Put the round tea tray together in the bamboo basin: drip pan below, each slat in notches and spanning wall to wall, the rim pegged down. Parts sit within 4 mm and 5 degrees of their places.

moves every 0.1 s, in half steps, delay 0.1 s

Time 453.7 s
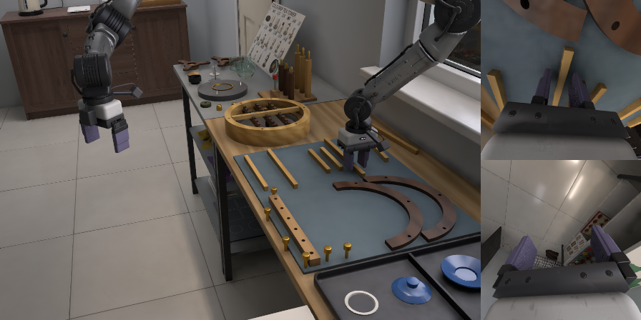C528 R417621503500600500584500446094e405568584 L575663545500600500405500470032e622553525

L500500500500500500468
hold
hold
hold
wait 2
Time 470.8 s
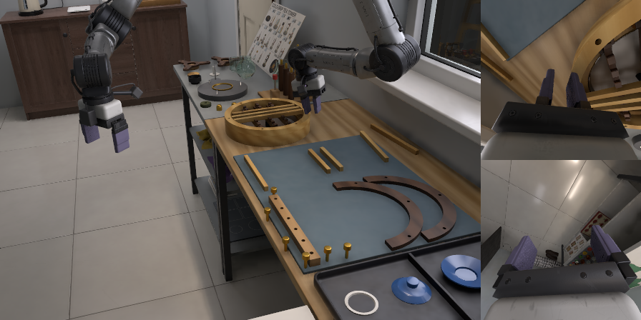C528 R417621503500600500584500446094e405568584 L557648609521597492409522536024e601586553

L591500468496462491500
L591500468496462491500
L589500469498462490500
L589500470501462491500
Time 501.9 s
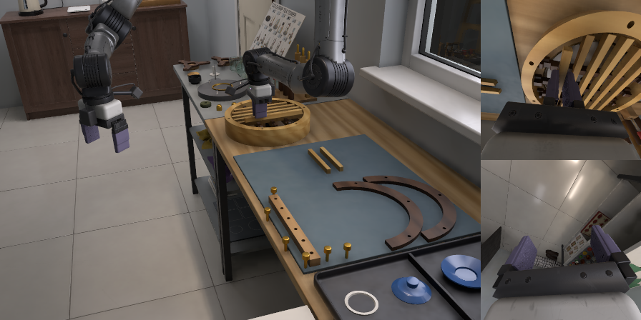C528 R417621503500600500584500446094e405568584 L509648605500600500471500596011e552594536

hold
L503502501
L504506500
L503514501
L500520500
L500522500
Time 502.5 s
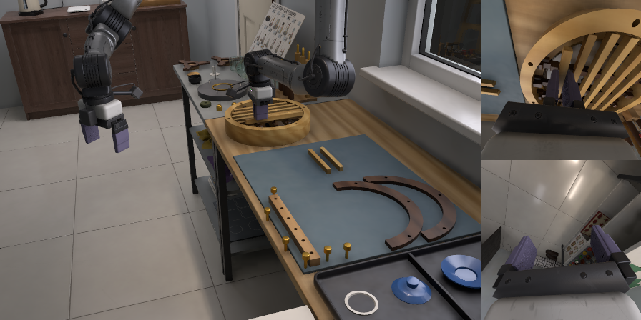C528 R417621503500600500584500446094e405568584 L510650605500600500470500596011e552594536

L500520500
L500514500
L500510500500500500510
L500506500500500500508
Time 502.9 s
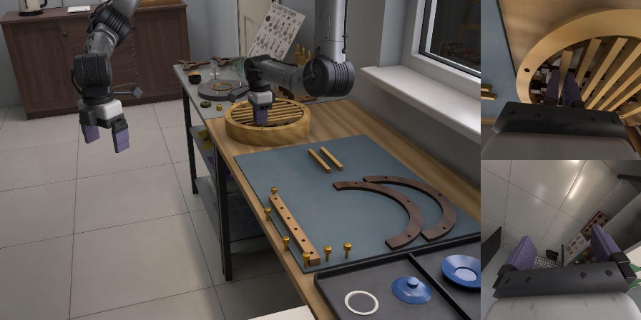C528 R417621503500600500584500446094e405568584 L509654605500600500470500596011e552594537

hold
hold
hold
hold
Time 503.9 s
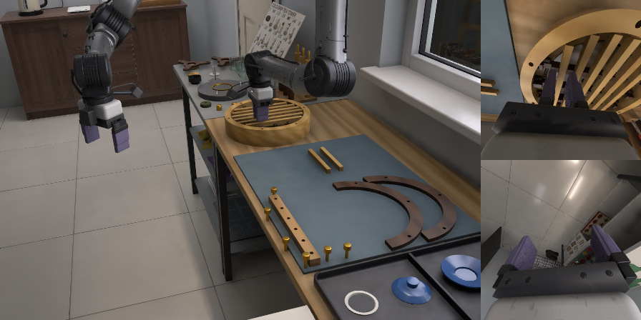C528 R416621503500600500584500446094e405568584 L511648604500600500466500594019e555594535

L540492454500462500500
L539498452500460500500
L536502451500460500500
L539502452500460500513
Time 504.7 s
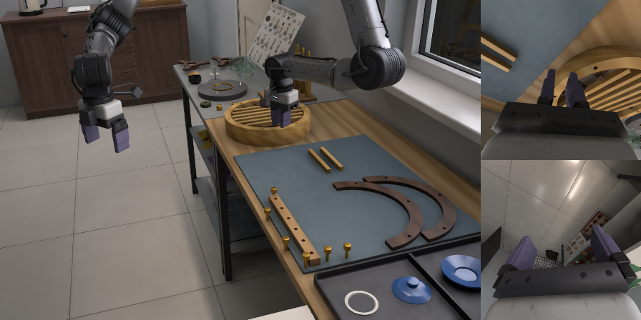C528 R417621503500600500584500446094e405568584 L527647583500600500420500560030e583584526

L539500452500462500500
L537500453500462500500
L537500453500460500500
L539500452500460500500
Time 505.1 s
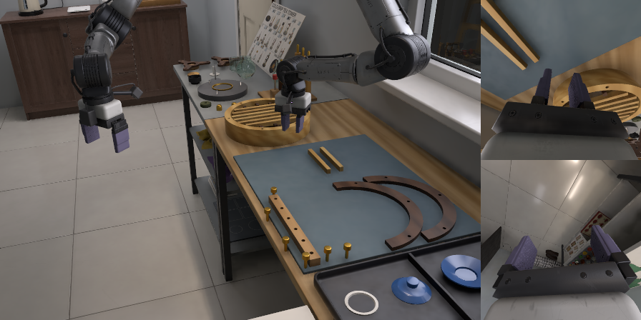C528 R417621503500600500584500446094e405568584 L535647573500600500406500534032e596577523

L539500452500462500500
L538500450500462500500
L539500452500460500500
L539500452500460500500
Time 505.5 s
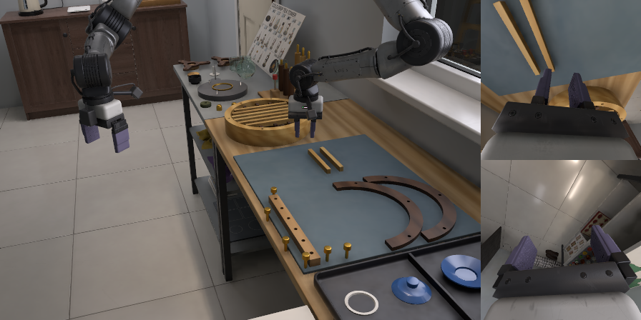C528 R417621503500600500584500446094e405568584 L544647563500600500400500506032e606568521

L539500452500462500500
L537500453500462500500
L531500459499468498500
L524500469499474498500
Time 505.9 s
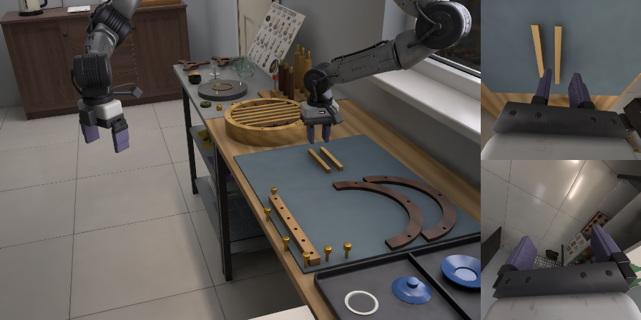C528 R417621503500600500584500446094e405568584 L552647553500600500402501479032e613559519

L515502479498484501500
L508502488498490501500
L505500496500496500500
hold
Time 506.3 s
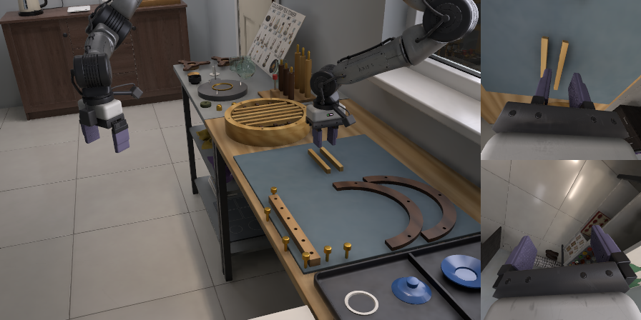C528 R417621503500600500584500446094e405568584 L554647550500600500405500470032e615557519

hold
hold
hold
L496516512
L492534523
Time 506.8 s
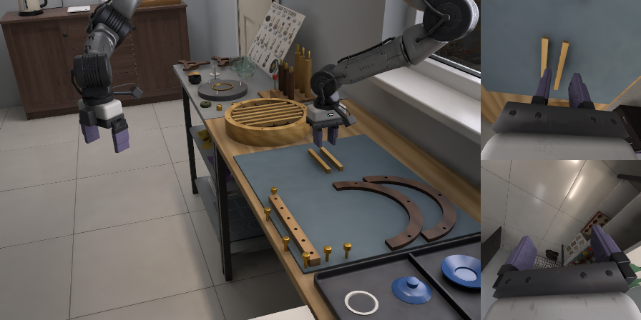C528 R417621503500600500584500446094e405568584 L554648551500600500405500470032e615558520

L490552528
L491562521
L496558512
L500544504
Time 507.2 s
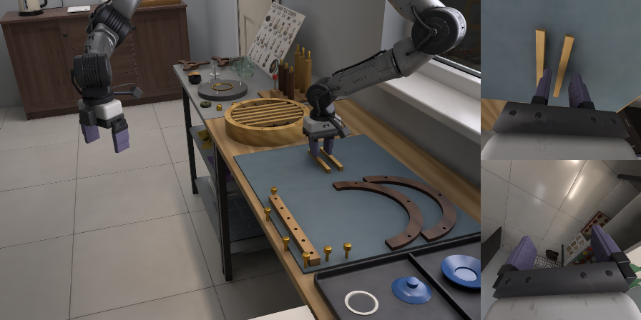C528 R417621503500600500584500446094e405568584 L552660555500600500405500470032e610566524

L500524500
hold
hold
L502498499500500500468
hold
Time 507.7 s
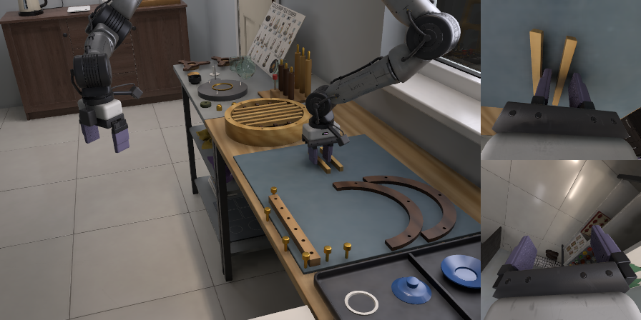C528 R417621503500600500584500446094e405568584 L552663555500600500405500470032e609567524

L500500500
hold
hold
hold
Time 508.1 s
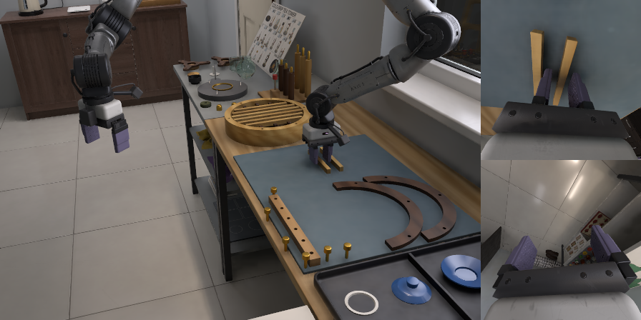C528 R417621503500600500584500446094e405568584 L552663555500600500405500470021e609567524

hold
hold
hold
hold
L500478500
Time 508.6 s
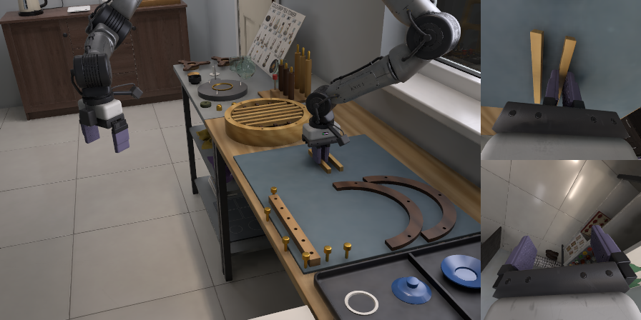C528 R417621503500600500584500446094e405568584 L552663555500600500405500470011e609567524

L499454503e511478485
L496428510500506500500
L486414525500514500500
L475428551500524500500
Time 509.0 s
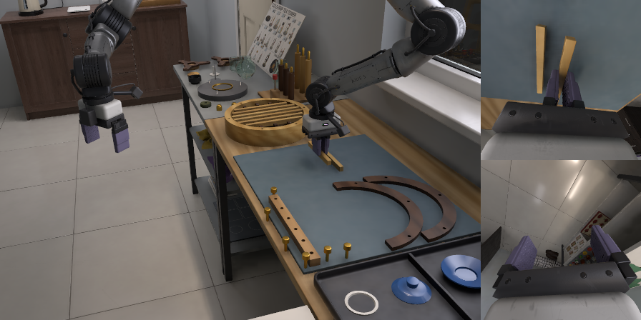C528 R417621503500600500584500446094e405568584 L551652557500600500404500473011e612563522

L466456572500534500500
L460480583500538500500
L460494583500538500500
L462500582500540500500
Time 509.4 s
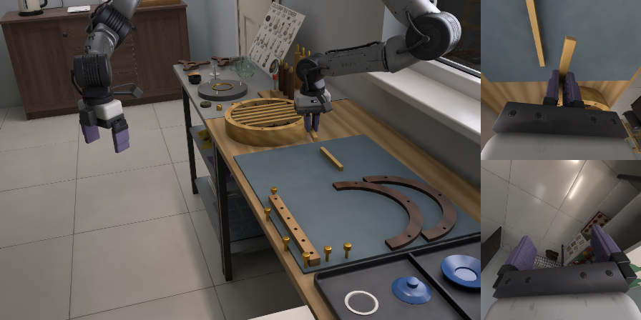C528 R417621503500600500584500446094e405568584 L544643572500600500400500497011e605572526

L462500582502540499500
L462500582502538499500
L462500582500538500500
L461500580500540500500
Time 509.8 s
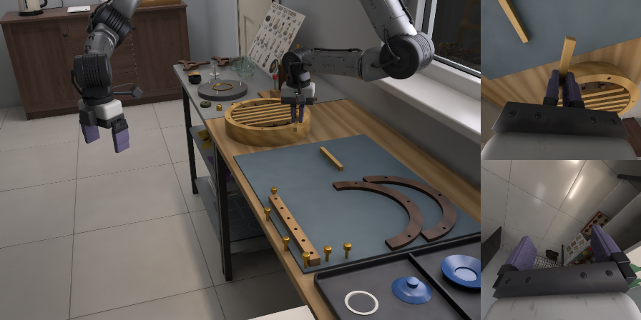C528 R417621503500600500584500446094e405568584 L536643589500600500403500526011e593584535

L459500581500540500500
L459500581500538500500
L461500580500538500500
L463500580502538499500e422534547
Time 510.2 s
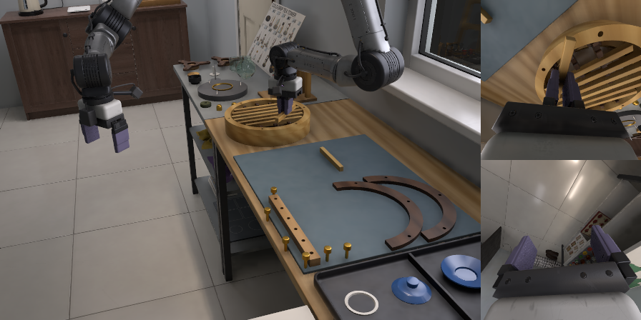C528 R417621503500600500584500446094e405568584 L527643606500600500415500552011e578594545

L461500580502538499500
L459498581500540500500
L462498582500540500500
L464500581502538499500
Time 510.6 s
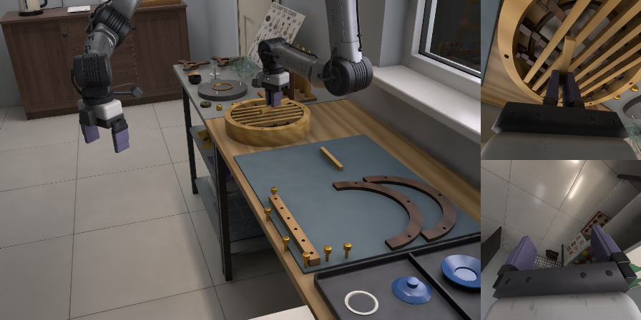C528 R417621503500600500584500446094e405568584 L519643623500600499434500575011e561599556

L463500580502538499500
L461498580501538502500
L463500580501538502500
L470508564502532499500
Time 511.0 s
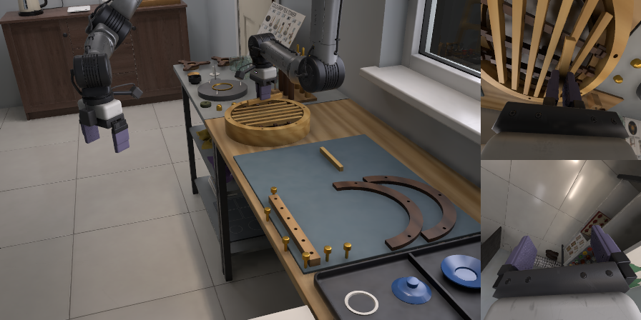C528 R417621503500600500584500446094e405568584 L511643640500600500457500590011e546600569

L477518546502522499500
L489522522
L499518507500504500500
L502510499
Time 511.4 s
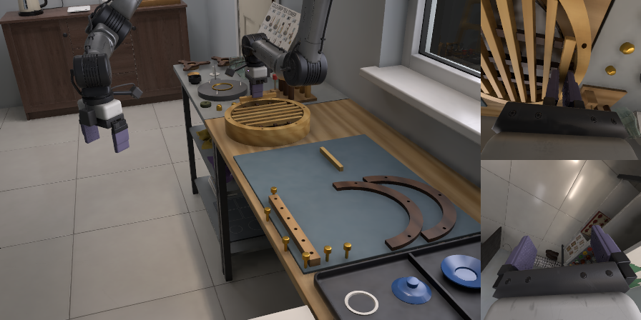C528 R417621503500600500584500446094e405568584 L507647649500600500470500595011e541599574

hold
hold
hold
hold
L500502500
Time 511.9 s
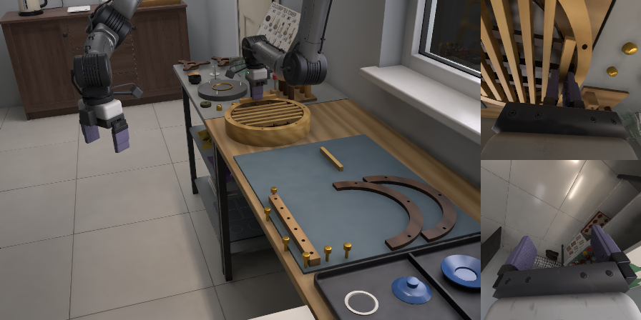C528 R417621503500600500584500446094e405568584 L507648648500600500471500596011e541599574

L503508501
L503516501
L502522499
L500522500
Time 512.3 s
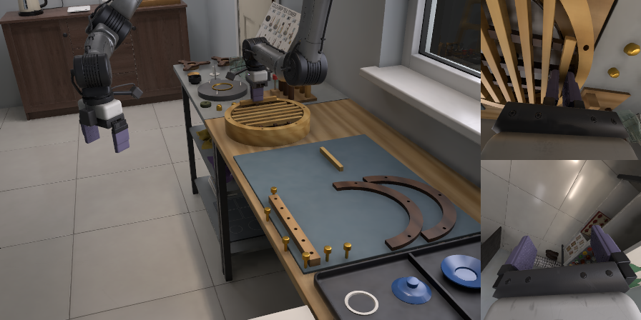C528 R417621503500600500584500446094e405568584 L507651648500600500471500596011e541599575

L500520500
L500514500
L500510500500500500510
L500504500500500500508
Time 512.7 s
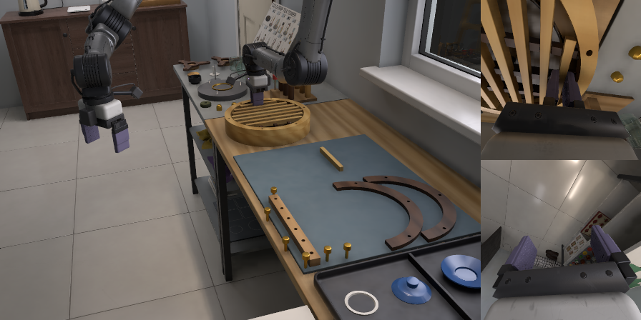C528 R417621503500600500584500446094e405568584 L507654649500600500471500596011e542599575

L500502500
hold
hold
hold
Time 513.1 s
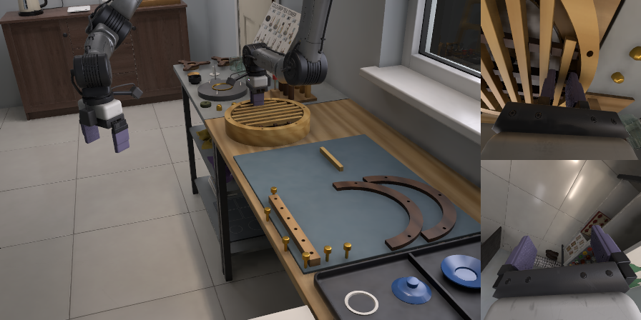C528 R417621503500600500584500446094e405569584 L507654649500600500471500596019e542599575

hold
hold
L501478497
L505460491500496500500
L519464467500482500500
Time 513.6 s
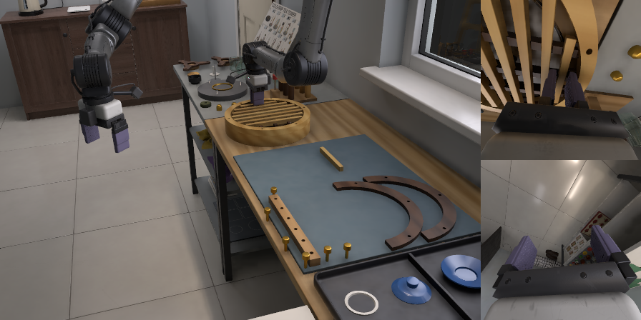C528 R417621503500600500584500446094e405568584 L507650648500600500470500595019e542599574

L536478438500470500500
L547490419500464500500
L549498413500462500500
L549502413498460501500
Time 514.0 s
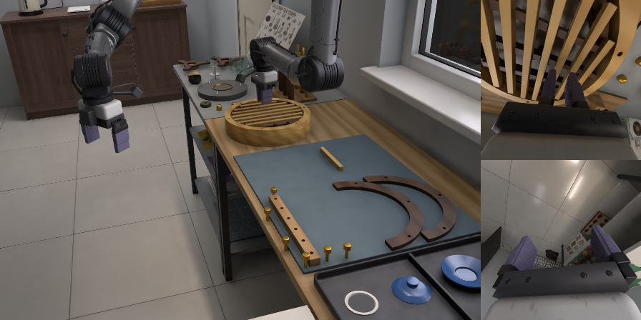C528 R417621503500600500584500446094e405569584 L516647633500600501447499585019e555600561

L551502417498460501513
L548502416500460500500
L548500416500460500500
L547500414499460498500
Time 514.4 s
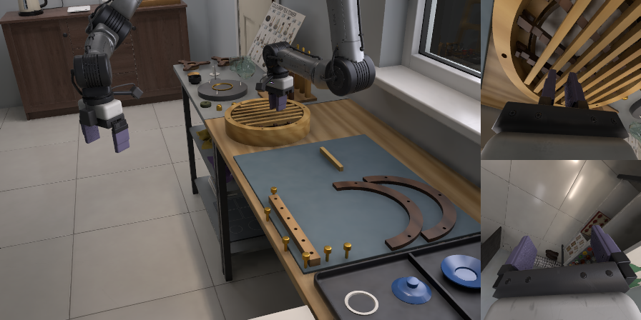C528 R417621503500600500584500446094e405569584 L527647615500600500425500566019e573596547

L549500418499460498500
L548502416498460501500
L550500415498462501500
L550500415500462500500
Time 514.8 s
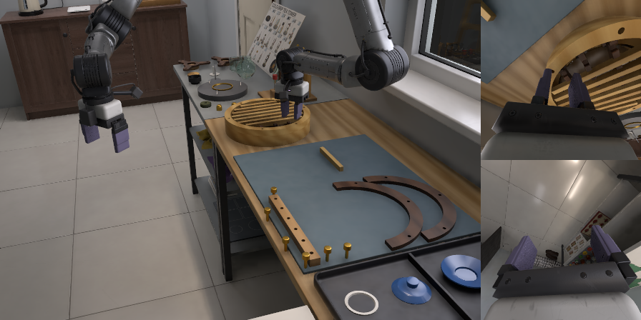C528 R417621503500600500584500446094e405569584 L537647597500600500409500541032e590587536

L549500418500460500500
L549502418500460500500
L549500418500462500500
L547500414498462501500
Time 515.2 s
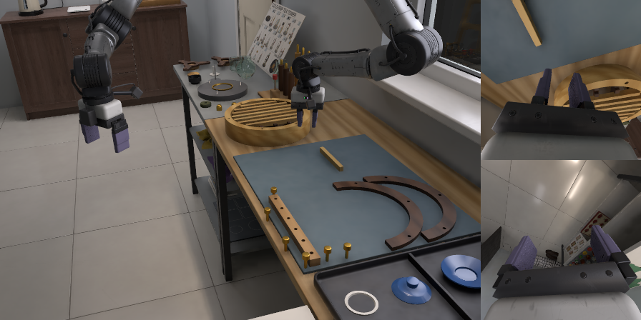C528 R417621503500600500584500446094e405569584 L548647580500600501401500513032e604573527

L548500416498460501500
L549500418500460500500
L549500418500462500500
L540500428500468500500
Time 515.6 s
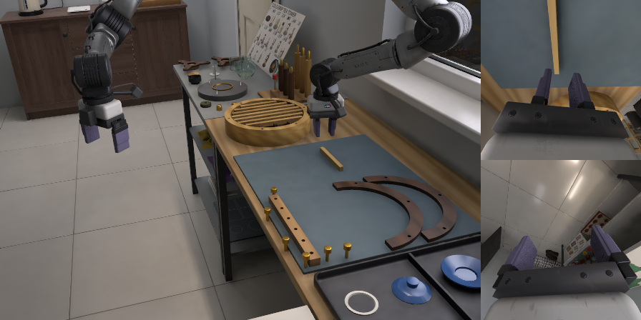C528 R417621503500600500584500446094e405569584 L558647562500600500401500484032e615559521

L531500444500474500500
L521500466500484500500
L511500480500492500500
L503500492500496500500
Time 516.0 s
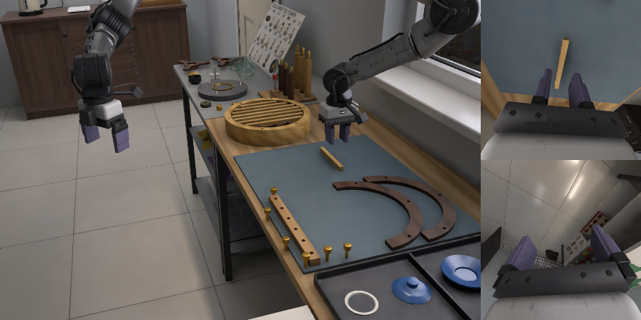C528 R417621503500600500584500446094e405568584 L563647553500600500404500471032e619552519

hold
hold
hold
hold
L496516512
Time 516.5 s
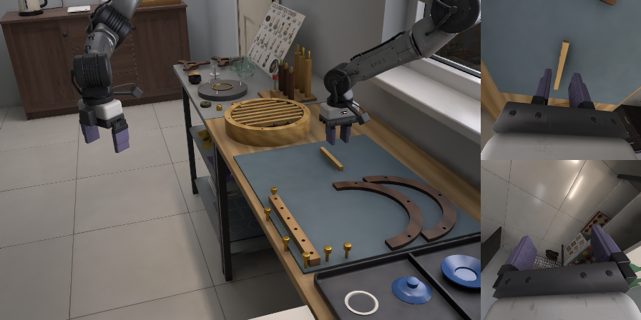C528 R417621503500600500584500446094e405568584 L563647553500600500405500470032e619552519

L492534523
L489552526
L491562521
L494558513
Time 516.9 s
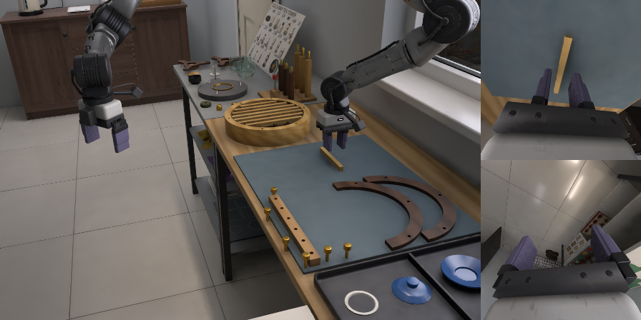C528 R417621503500600500584500446094e405568584 L562657558500600500405500470032e615560522

L498544505
L499524498
hold
hold
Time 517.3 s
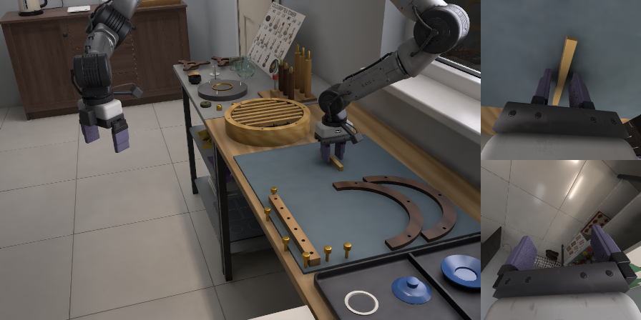C528 R417621503500600500584500446094e405568584 L561663558500600500405500470032e613564524

L500498500500500500468
hold
hold
hold
hold
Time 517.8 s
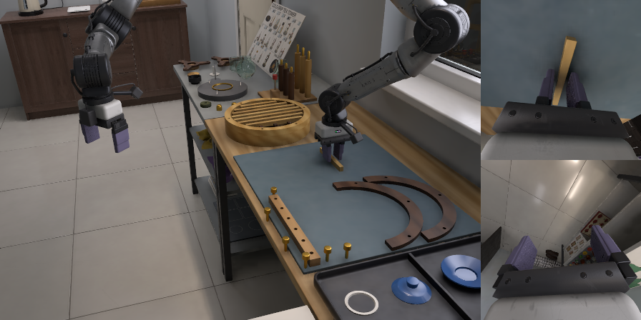C528 R417621503500600500584500446094e405568584 L561663558500600500405500470015e613564524

hold
hold
hold
L500480500
L501454502
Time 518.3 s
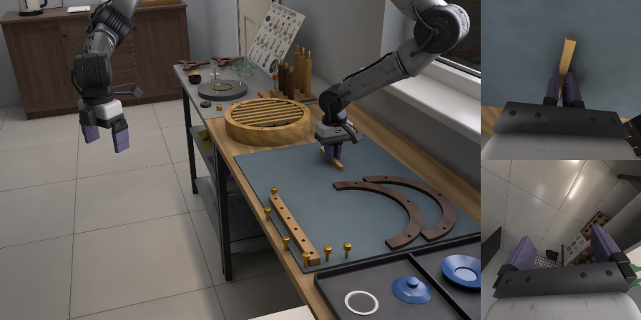C528 R417621503500600500584500446094e405569584 L561663558500600500405500470011e614563524

L496426506500506500500e514466481
L488412513500514500500
L477428522500526500500
L470456533500534500500
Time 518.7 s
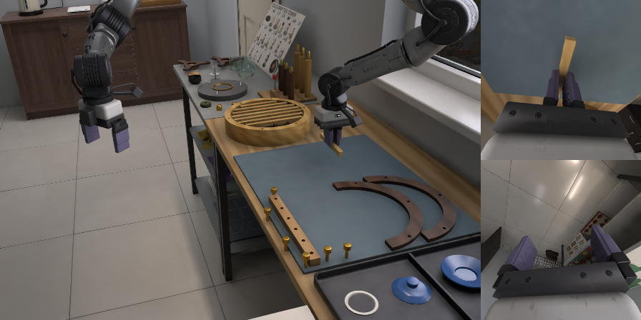C528 R417621503500600500584500446094e405568584 L560647560500600500403500477011e616557520

L464482540500538500500
L463494541500540500500
L464500538500540500500
L466500538500538500500
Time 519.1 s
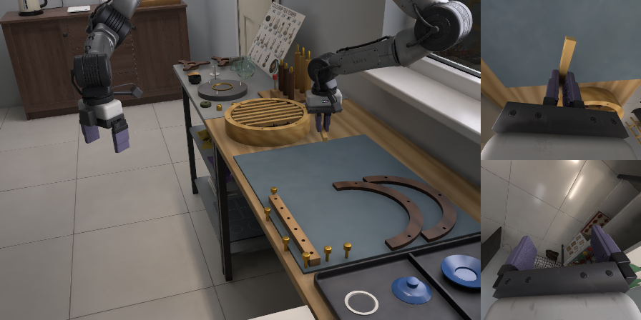C528 R417621503500600500584500446094e405568584 L552643568500600500400500505011e610565521

L466500538500538500500
L466500539500538500500
L466500538500540500500
L466500538500540500500
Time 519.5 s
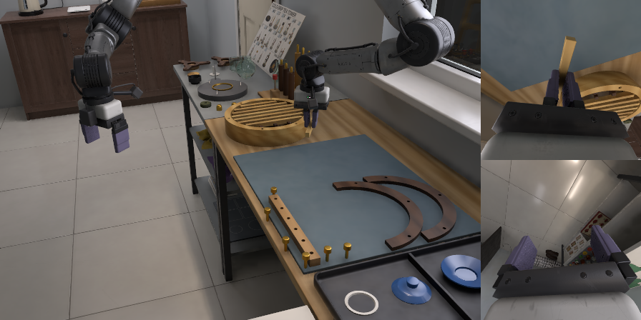C528 R417621503500600500584500446094e405568584 L545643576500600500406500533011e601573523

L466500538502538499500
L466500538502538499500
L466500538500538500500
L466500538500538500500
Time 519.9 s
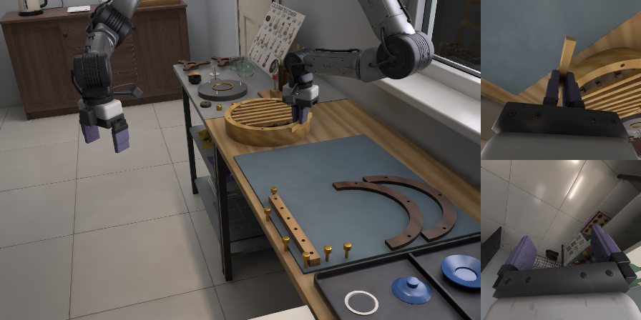C528 R417621503500600500584500446094e405568584 L538643584500600500419500559011e590581525

L466500539500540500500
L466500538500540500500
L466500538500538500500
L466500538500538500500
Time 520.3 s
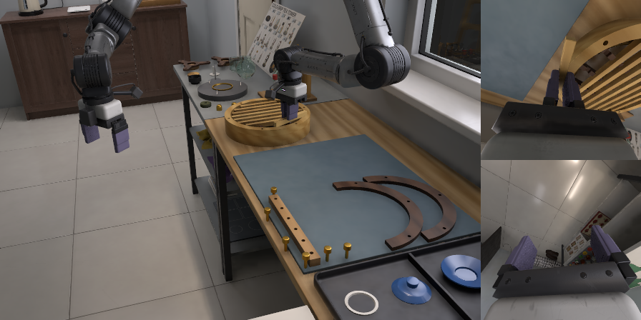C528 R417621503500600500584500446094e405568584 L530643592500600500440500580011e577587528

L466500538500538500500
L467500535500536500500
L473510530502530499500
L481518523502522499500
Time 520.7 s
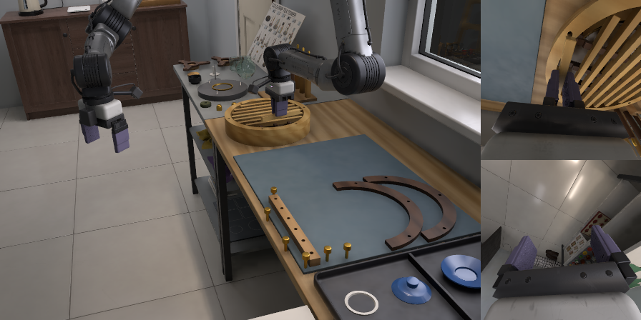C528 R417621503500600500584500446094e405568584 L523644600500600500463500593011e565591531

L491520510500512500500
L497518503
hold
hold
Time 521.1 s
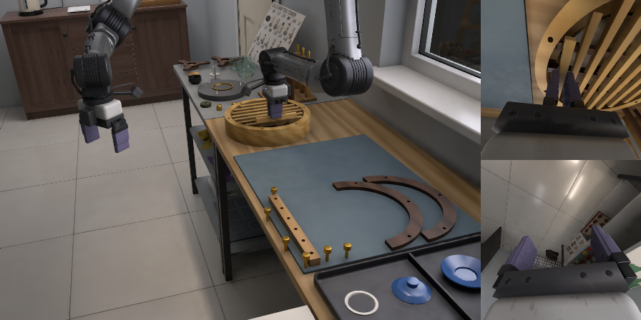C528 R417621503500600500584500446094e405568584 L521648602500600500470500596011e562592532

hold
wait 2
L502504499
L503508501
L503514501
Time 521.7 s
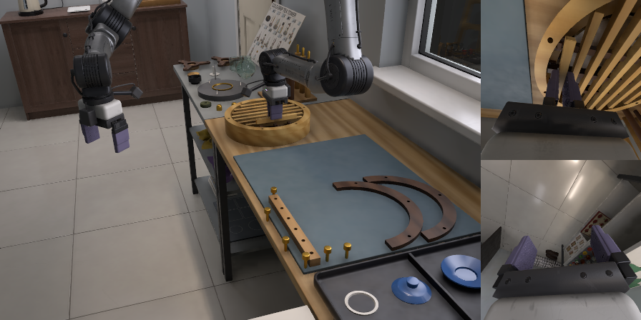C528 R417621503500600500584500446094e405568584 L521648602500600500470500595011e563592532

L500520500
L500522500
L500520500
L500516500
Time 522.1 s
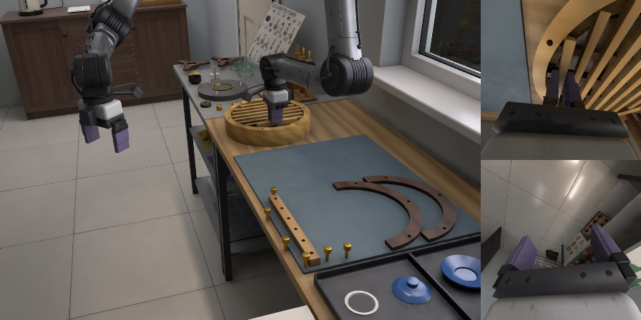C528 R417621503500600500584500446094e405568584 L522652602500600500470500595011e563592533

L500510500500500500510
L500504500500500500508
hold
hold
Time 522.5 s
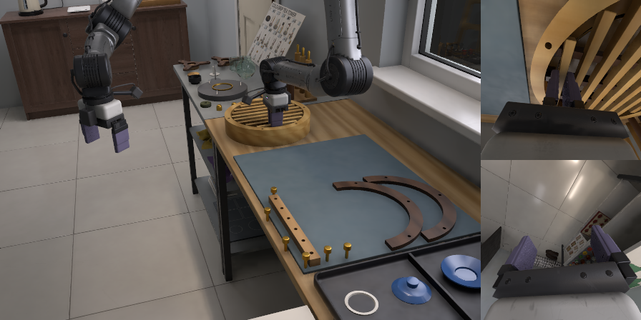C528 R417621503500600500584500446094e405568584 L522654602500600500470500595011e562592533

hold
hold
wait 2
L501480497
L507460491500496500500
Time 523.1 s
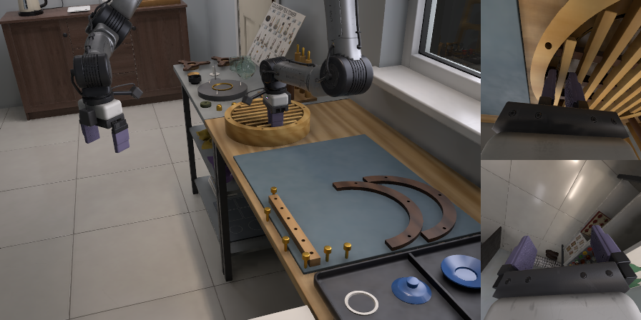C528 R417621503500600500584500446094e405568584 L522654602500600500470500595019e563592532

L526464462500484500500
L549480433500472500500
L564492414500464500500
L567498410500460500500
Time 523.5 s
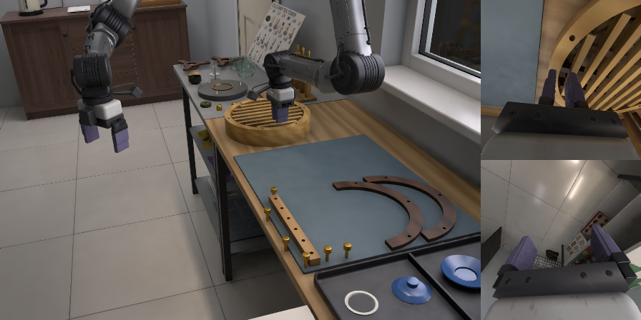C528 R417621503500600500584500446094e405568584 L529647592500600500457500590019e576585524

L567500409500460500500
L567500409500460500529
L567500409498460501500
L567500409498462501500
